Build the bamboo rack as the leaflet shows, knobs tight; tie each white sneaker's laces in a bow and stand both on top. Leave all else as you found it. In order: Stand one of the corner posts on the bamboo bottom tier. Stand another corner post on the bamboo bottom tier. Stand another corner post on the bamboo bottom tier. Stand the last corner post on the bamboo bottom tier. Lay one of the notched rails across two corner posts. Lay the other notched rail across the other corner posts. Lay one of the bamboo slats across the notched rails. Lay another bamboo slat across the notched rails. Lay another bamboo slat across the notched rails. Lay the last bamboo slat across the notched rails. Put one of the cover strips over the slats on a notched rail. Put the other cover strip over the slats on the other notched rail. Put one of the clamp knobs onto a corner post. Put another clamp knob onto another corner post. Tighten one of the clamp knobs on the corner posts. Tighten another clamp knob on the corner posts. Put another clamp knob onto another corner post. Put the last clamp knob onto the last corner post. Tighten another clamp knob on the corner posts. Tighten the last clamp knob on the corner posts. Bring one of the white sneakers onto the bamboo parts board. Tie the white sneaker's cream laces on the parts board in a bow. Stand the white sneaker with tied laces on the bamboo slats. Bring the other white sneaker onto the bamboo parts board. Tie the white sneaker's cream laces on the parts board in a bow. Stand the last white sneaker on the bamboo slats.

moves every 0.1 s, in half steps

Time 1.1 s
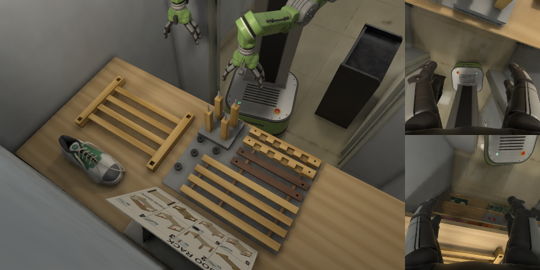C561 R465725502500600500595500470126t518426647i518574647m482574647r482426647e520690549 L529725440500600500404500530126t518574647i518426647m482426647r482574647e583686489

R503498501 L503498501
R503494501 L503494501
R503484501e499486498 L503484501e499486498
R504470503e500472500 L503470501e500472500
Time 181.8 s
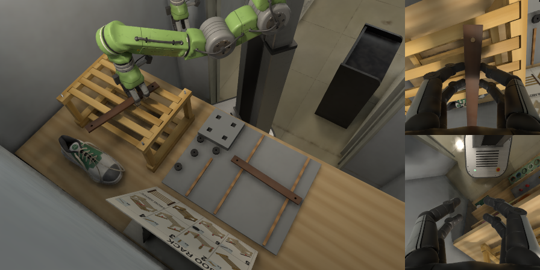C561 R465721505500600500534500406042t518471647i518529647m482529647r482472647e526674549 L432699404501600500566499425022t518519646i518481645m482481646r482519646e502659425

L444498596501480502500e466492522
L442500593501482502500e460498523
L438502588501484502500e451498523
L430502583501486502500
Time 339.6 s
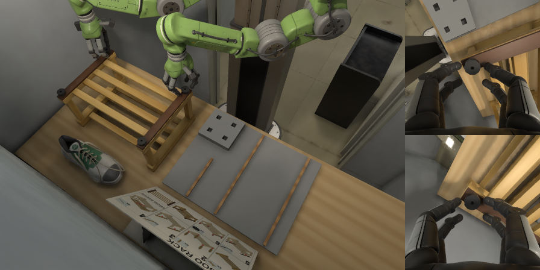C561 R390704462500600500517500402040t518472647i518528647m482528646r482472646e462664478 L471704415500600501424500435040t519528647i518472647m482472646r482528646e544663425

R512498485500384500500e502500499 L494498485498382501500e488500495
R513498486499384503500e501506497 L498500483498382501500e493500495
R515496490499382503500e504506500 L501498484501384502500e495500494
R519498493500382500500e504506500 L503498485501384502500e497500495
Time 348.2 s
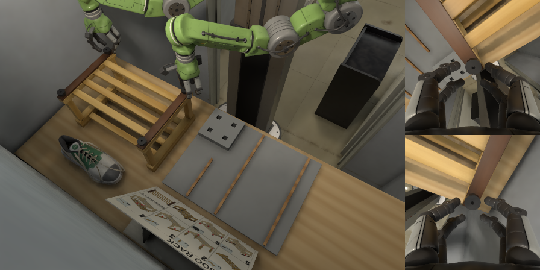C561 R395704467500600500401500515044t518470647i518530647m482524646r482476646e466666480 L478704413500600500462500593049t519533647i518468647m482473646r482527646e552661426

Rm500507501r500493501 Lt500517500i500482500m500478501r500523501
Ri500499500 Lt500518500i500481500m500479500r500521500
Lt500518500i500481500m500480500r500520500
Lt500517500i500482499m500480500r500519500
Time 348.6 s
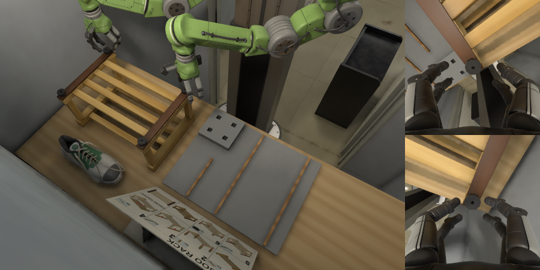C561 R395704467500600500401500515044t518470647i518530647m482528646r482471646e466666480 L478704413500600500462500593094t519555647i518445647m482447647r482553647e552661426

Li500489499
hold
hold
Rm500501501
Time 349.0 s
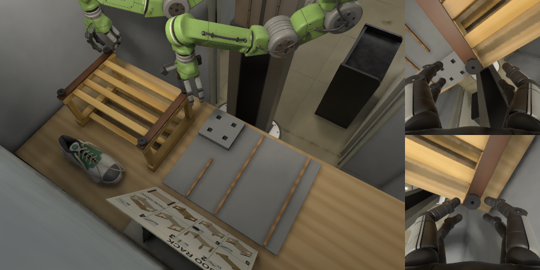C561 R395704467500600500401500515044t518470647i518530647m482529646r482471646e466666480 L478704413500600500462500593110t519563647i518437647m482437647r482562647e552661426

hold
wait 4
R503492501 L503494501
R503484501 L503486501
R503474501 L503474501
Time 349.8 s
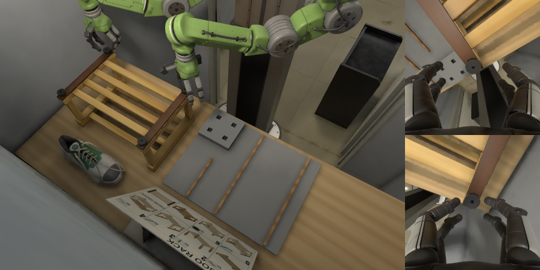C561 R395703467500600500401500515044t518470647i518530647m482530647r482471646e466665480 L478703413500600500462500593110t519563647i518437647m482437647r482562647e551660426

R504464500e497490499 L504464500e495490498
R510470477500482500500 L511470478500502500500e497494495
R515486443500458500500 L519486450e502502490
R523498414500444500500 L538498429500504500500e515504490
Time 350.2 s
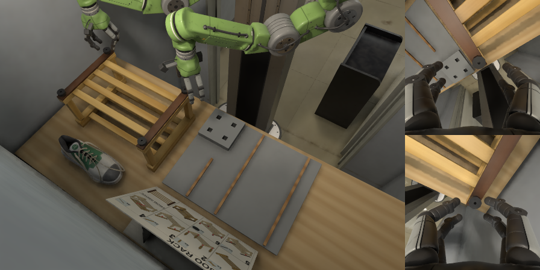C561 R396698462500600500400500501044t518470647i518530647m482530647r482471646e466662479 L479697408500600500463500593110t519563647i518437647m482437647r482562647e551658424

R526502399500440500500 L559502418500506500500
R533500393498442501500 L566500414500506500500
R536500396498448501500 L562500412500506500500e519500493
R550500409498456501500 L551500406499504498500e501502484
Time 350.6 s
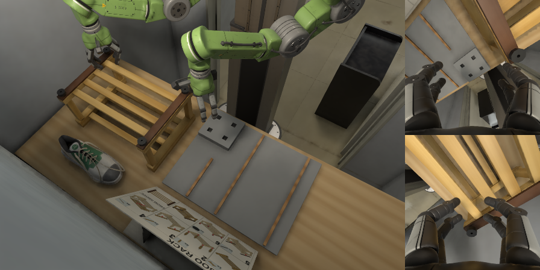C561 R401698440500600500408500460044t518470647i518530647m482530647r482471646e465662473 L491698390499600501467499595110t519563647i518437647m482437647r482562647e557659423

R566500428498462501500 L536502400499504498500
R586500449497466499500 L533500398499504498500
R602500470499468498500 L532500409
R579498486499478498500 L523500448
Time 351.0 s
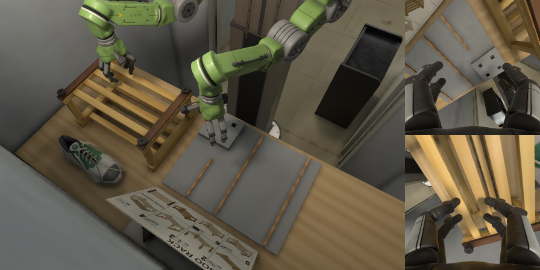C561 R418699427499600500422500438044t518470647i518530647m482530647r482471646e474663474 L498698369500600502470499595110t519563647i518437647m482437647r482562647e554656417

R538498499 L510500484
hold
hold
hold
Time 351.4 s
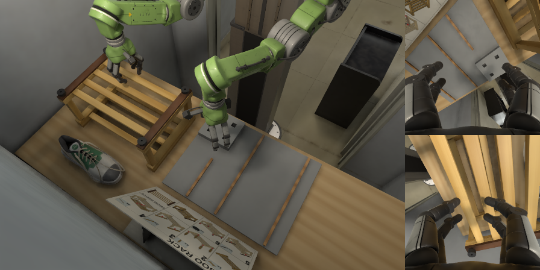C561 R423698427500600500424500435044t518470647i518530647m482530647r482471646e476663475 L499698367500600501470499595110t519563647i518437647m482437647r482562647e554656416

R500500500 L498498501498500501500
L506498495498496501500
L516498474500480500500
L530498449500460500500
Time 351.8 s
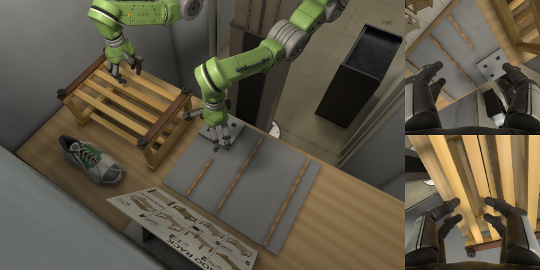C561 R422698426500600500424500435044t518470647i518530647m482530647r482471646e476663475 L500698364500600500464500593110t519563647i518437647m482437647r482562647e554656415

L549500425500440500500
L573500415498424501500
L600498419498416501500
L622498430498414501500
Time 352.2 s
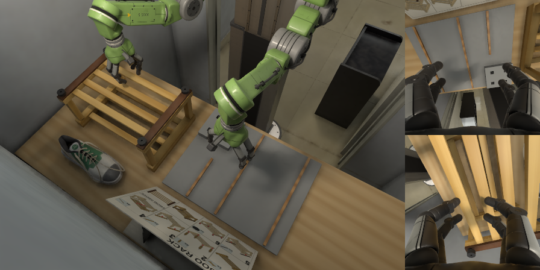C561 R422699426500600500424500435044t518470647i518530647m482530647r482471646e476663475 L513698347499600500423499563110t519563647i518437647m482437647r482562647e555657409

L631498444499414498500
L634500451499414498500
L637498456499414498500
L637500461499412498500
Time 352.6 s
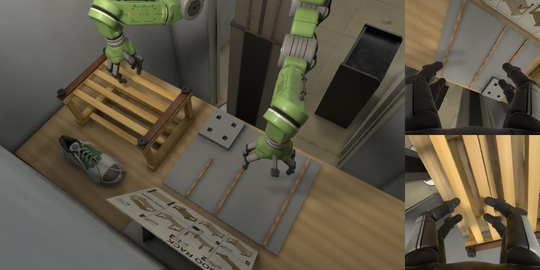C561 R423698427500600500424500435044t518470647i518530647m482530647r482471646e476663475 L541699335499600500400498506110t519563647i518437647m482437647r482562647e561659406

L636500468499410498500
L638500476499410498500e532502483
L640498479499408498500e534496483
L638498483499406498500e536492479
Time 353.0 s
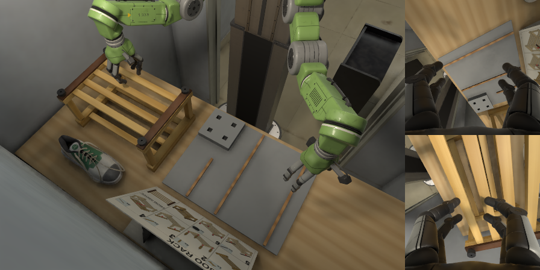C561 R422698426500600500424500435044t518470647i518530647m482530647r482471646e476663475 L570699328498600500418498443110t519563647i518437647m482437647r482562647e568659402

L634498485499404498500e536490474
L629500483499406498500e540490468
L622500480501408497500
L611498479501414497500
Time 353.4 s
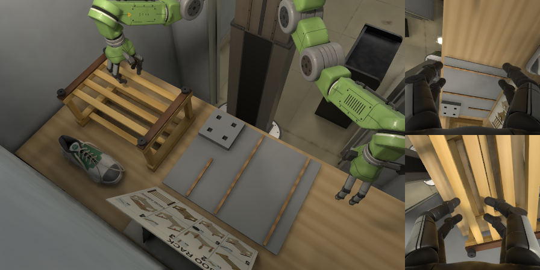C561 R423698426500600500424500435044t518470647i518530647m482530647r482471646e476663475 L597699324498600500473499404110t519563647i518437647m482437647r482562647e577657395

L591498484498428496500
L563498492498448496500
L530496498499474498500
L506496503499492498500
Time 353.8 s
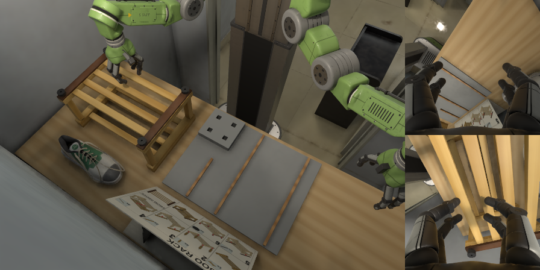C561 R423698426500600500424500435044t518470647i518530647m482530647r482471646e476663475 L611699321499600500511500401110t519563647i518437647m482437647r482562647e583657389

hold
hold
hold
hold
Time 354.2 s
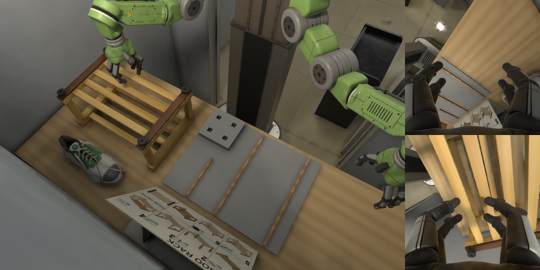C561 R422698426500600500424500435044t518470647i518530647m482530647r482471646e476663475 L611699321500600500512500401110t519563647i518437647m482437647r482562647e583658390

hold
L498498501
hold
L497498504
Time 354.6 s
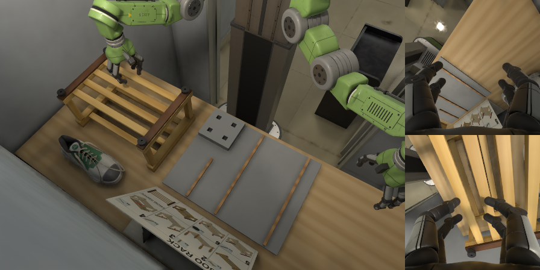C561 R423698426500600500424500435044t518470647i518530647m482530647r482471646e476663475 L611699321500600500512500401110t519563647i518437647m482437647r482562647e583658389

hold
hold
B499503496
B496510487
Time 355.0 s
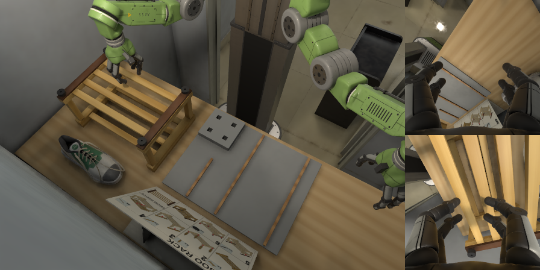C561 R423698426500600500424500435044t518470647i518530647m482530647r482471646e476663475 L611699321500600499512499401110t519563647i518437647m482437647r482562647e583658389

B491519475
B487528463
B484537452
B482545442
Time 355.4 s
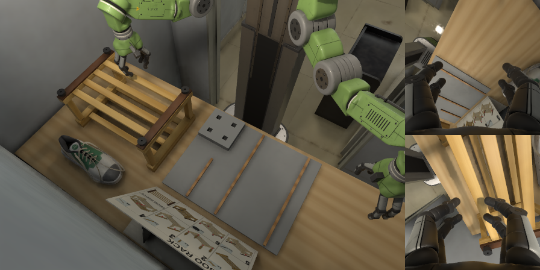C561 R428699435501600500419500442044t518470647i518530647m482530647r482471646e489663479 L606698314500600499503499400110t519563647i518437647m482437647r482562647e586658383

B480551434
B479556428
B478559424
B477561421
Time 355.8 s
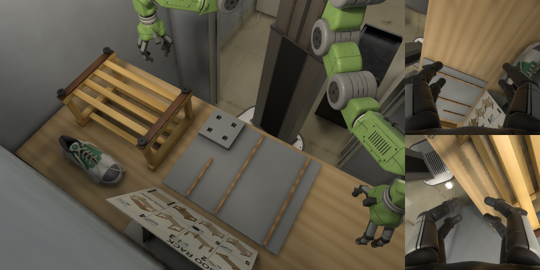C561 R449698453500600500408500461044t518470647i518530647m482530647r482471646e514663482 L596699295500600499481499402110t519563647i518437647m482437647r482562647e590658368

B477561421
B478559423
B478556427
B480552433
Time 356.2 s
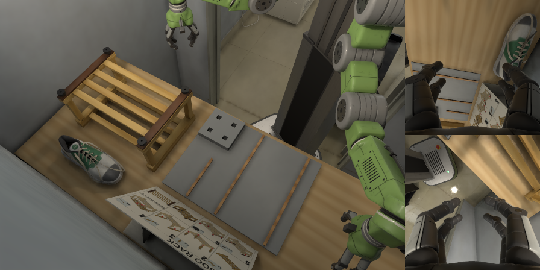C561 R470698464500600500402500481044t518470647i518530647m482530647r482471646e543663480 L582699280500600500462500408110t519563647i518437647m482437647r482562647e591658352

B481547439
B484539449
B487531460
B491522471
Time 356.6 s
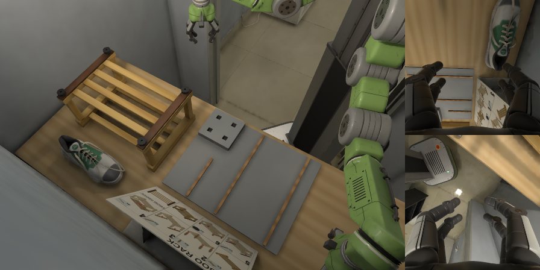C561 R491698470500600500400500498044t518470647i518530647m482530647r482471646e562663475 L568699269499600500446500416110t519563647i518437647m482437647r482562647e590658341

B494513482
hold
hold
hold
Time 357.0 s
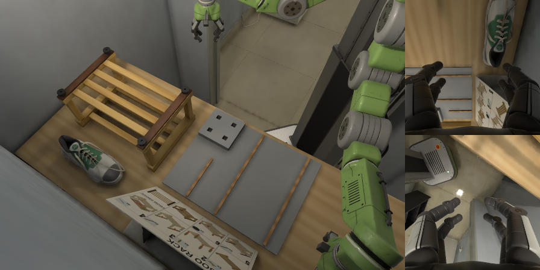C561 R494698472500600500400500502044t518470647i518530647m482530647r482471646e566663473 L565699268500600500443500418110t519563647i518437647m482437647r482562647e589658339

hold
hold
hold
hold
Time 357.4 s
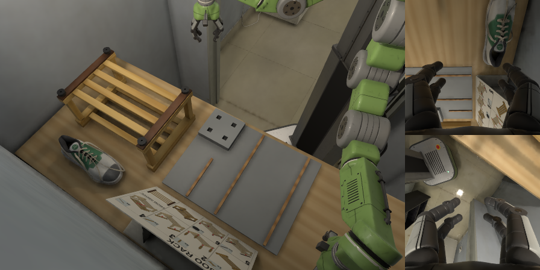C561 R494698472500600500400500502044t518470647i518530647m482530647r482471646e566663473 L565699268500600500443500418110t519563647i518437647m482437647r482562647e589658339

hold
hold
L492514488
L485534467500502500500
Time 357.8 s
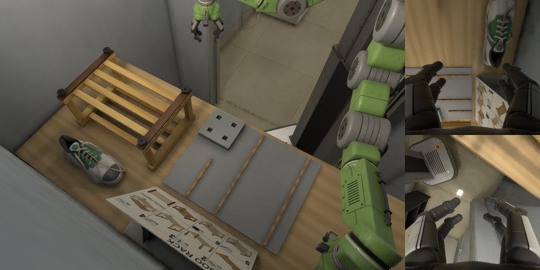C561 R494698472500600500400500502044t518470647i518530647m482530647r482471646e566663473 L564700267500600500443500418110t519563647i518437646m482437647r482562647e589658337

L478554448
L471568436500502500500
L469574431498504501500
L471574436
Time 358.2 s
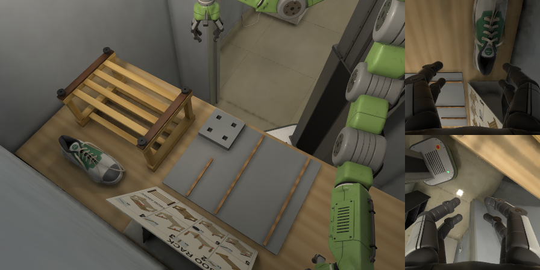C561 R494698472500600500400500502044t518470647i518530647m482530647r482471646e566663473 L558714255500600502441502419111t519563647i518437646m482437647r482562647e584660326

L480570452496502500500
L487568471e488510472
L493564486
L497560495
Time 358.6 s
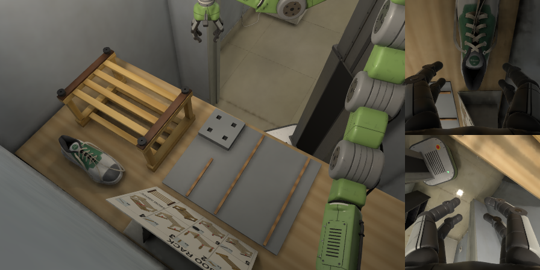C561 R494699472500600500400500502044t518470647i518530647m482530647r482471646e566664473 L555727247501600501441502419111t519563647i518437646m482437647r482562647e581660319

L501554497
L503554501
L501552502
L501546502
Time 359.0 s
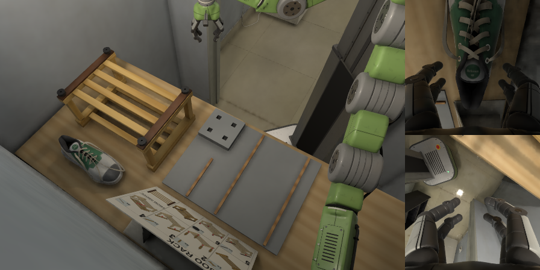C561 R494698472500600500400500502044t518470647i518530647m482530647r482471646e566663473 L554740246501600500441501419111t519563647i518437646m482437647r482562647e580661317

L502528504
L502508504498502501500
hold
hold
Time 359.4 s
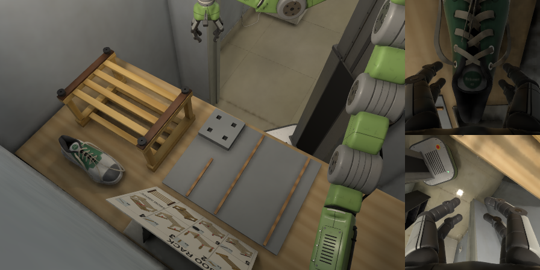C561 R494698472500600500400500502044t518470647i518530647m482530647r482471646e566663473 L554744247500600500440500420111t519563647i518437646m482437647r482562647e580661317

hold
hold
Lt500494500i500506500m500504500r500495500
Lt500488500i500512500m500510500r500489500
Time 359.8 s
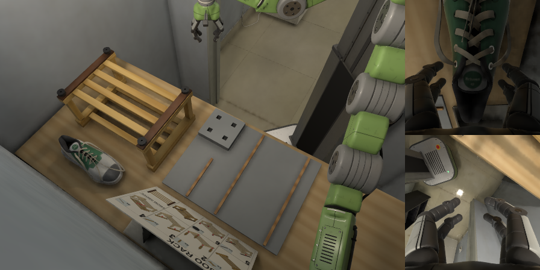C561 R494698472500600500400500502044t518470647i518530647m482530647r482471646e566663473 L554744247500600500440500420104t519560647i518440646m482439647r482560647e580661317

Lt500489500i500512500m500511500r500489500
Lt500492500i500512500m500511500r500489500
Li500512500m500511500r500488500
Lt500496500i500512500m500511500r500488500
